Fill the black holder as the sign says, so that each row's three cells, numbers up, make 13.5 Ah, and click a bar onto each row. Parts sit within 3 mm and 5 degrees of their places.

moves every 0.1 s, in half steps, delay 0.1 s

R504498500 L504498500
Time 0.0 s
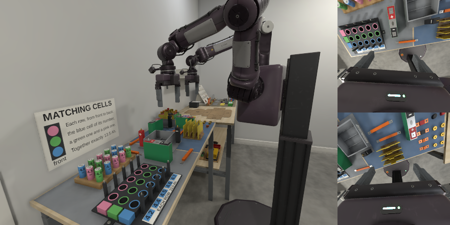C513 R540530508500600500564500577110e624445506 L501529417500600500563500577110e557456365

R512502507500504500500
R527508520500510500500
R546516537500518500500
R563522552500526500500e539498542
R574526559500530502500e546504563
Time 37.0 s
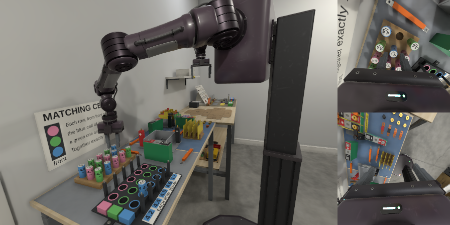C513 R558504527500600500600500498110e632428524 L429580424500600500600500501035e467479369

hold
L500500498
hold
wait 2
L504510496
L504524494
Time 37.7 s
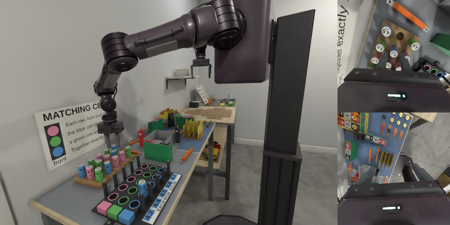C513 R558504528500600500600500498110e632428524 L429581424500600500600500501035e467480369

L504532494
L502534498
L502532498
L504526498
L502514498
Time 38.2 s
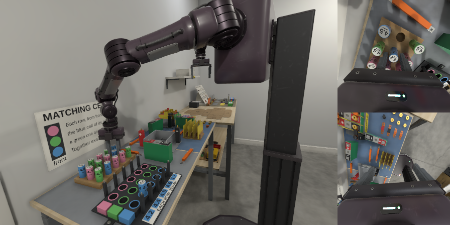C513 R558504528500600500600500498110e632428524 L429588423500600500600500501035e469484371

hold
hold
L502498498500500500465
hold
hold
hold
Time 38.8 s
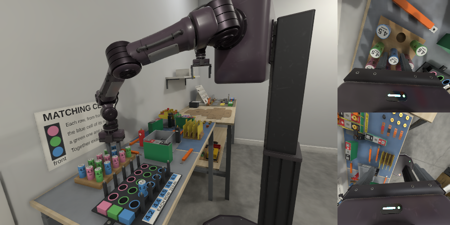C513 R558504528500600500600500498110e632428524 L429591423500600500600500501035e469485372

hold
hold
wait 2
L502484500
L502468500500502500500e494480502
L500450498500510500500
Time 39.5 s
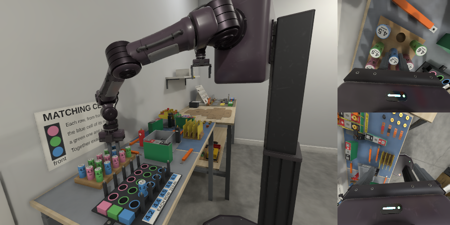C513 R558504528500600500600500498110e632428524 L429591423500600500600500501025e469484371

L502434496500520500500
L508420488500530500500
L514414476500536500500
L524436458500536500500
L534466444500536498500
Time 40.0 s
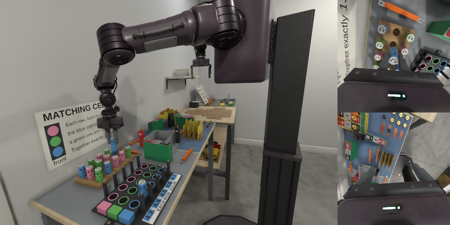C513 R558504528500600500600500498110e632428524 L430574422500600500599500483025e467474363

L540486432500538498500
L542492424500540500500
L546496416500542500500
L552498410500542498500
L554498408500540500500
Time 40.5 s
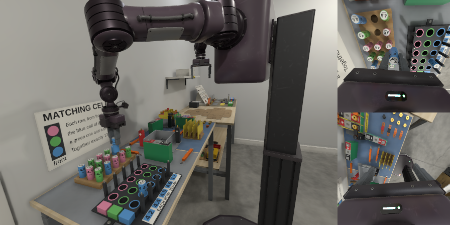C513 R558504527500600500600500498110e632428524 L439567404500600500586500448025e472469341

L554498408500540500500
L554498408500540500500
L554498408500540498500
L552498412500540500500
L546500420500542500500
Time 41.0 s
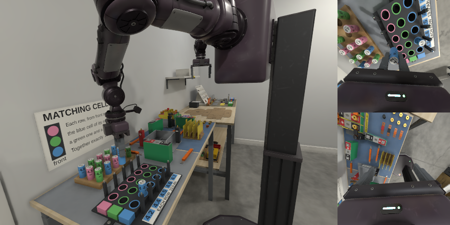C513 R558504527500600500600500498110e632428524 L455567376500600500556500417025e488466318

L540500432498542500500
L534502444500538500500e548494468
Re496502500 L534506442500530500500e552498468
L536512438500520500500e554494470
L528530452500510500500e530492484
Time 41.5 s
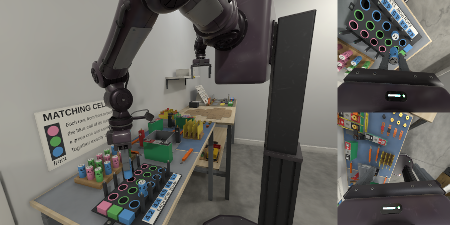C513 R558504527501600500600499498110e632428524 L465568357500600500524500403025e505463306

L520548470
L508550488
L502542498
L502522500
hold
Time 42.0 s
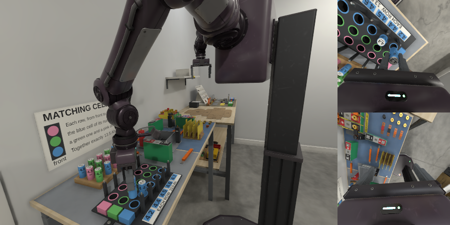C513 R558504527500600500600500498110e631428524 L469579350500600500519500402025e506463305

hold
L502498500
hold
hold
L500512502
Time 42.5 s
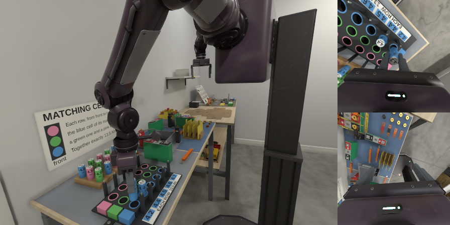C513 R558504527500600500600500498110e632428524 L470580350500600500519500402025e505463305

L500526502
L502532500
L504534500
L502532500
L502526500
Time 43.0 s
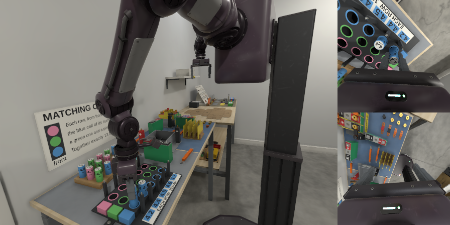C513 R558504527500600500600500498110e631428524 L469586350500600500519500402025e500464308

L502514500
hold
hold
L502500500500500500510
hold
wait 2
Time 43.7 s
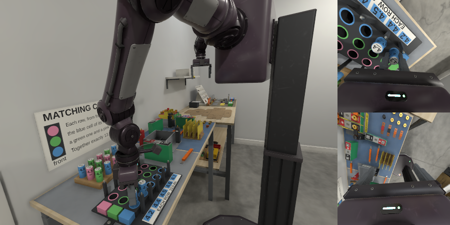C513 R558504527500600500600500498110e632428524 L469591350500600500519500402025e498465310

hold
hold
L502494500
L502476500
L502456502
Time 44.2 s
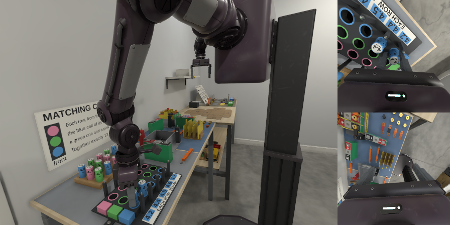C513 R558504527501600500600499498110e632428524 L469591350501600500519500402035e498465310

L500434508500498500500
L498424516500492500500e534494480
L494444528500478500500
L488472542500464498500
L482490556502456496500
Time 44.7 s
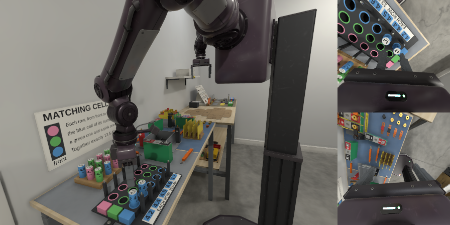C513 R559504527500600500600500498110e631428524 L468576354500600500527500404035e505463306

L476498564502454496500
L468500568502456496500
L462498572502456498500
L458498576502456498500
L450498580502456498500
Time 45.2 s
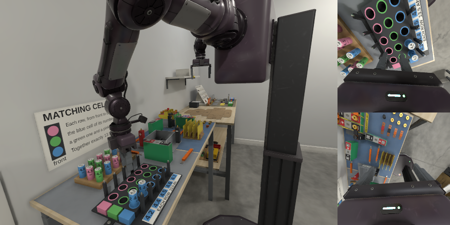C513 R558504527501600500600499498110e632428524 L460575372503600502564500423035e491466316

L446498584502456498500e438504572
L446498584504456500500
L442498582504458500500
L444500580502460498500
L440498580502464500500
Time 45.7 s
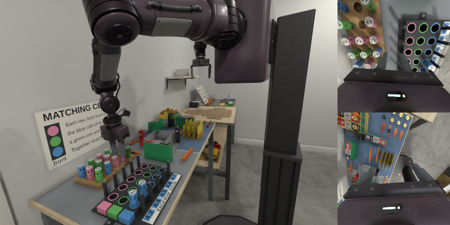C513 R558504528500600500600500498110e632428524 L445575395503600506590500456035e476469334

L436498580502466500500
L436500578502466500500
L436500578504464502500
L440504572504468502500e485514594
L448512562502476500500
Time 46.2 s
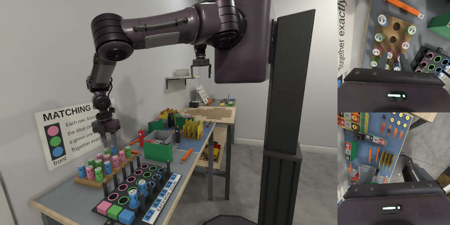C513 R558504528500600500600500498110e632428524 L427575417501600509599500489035e468474358

L462518544502486502500
L480524522
L492516506
hold
L502500496500500500500
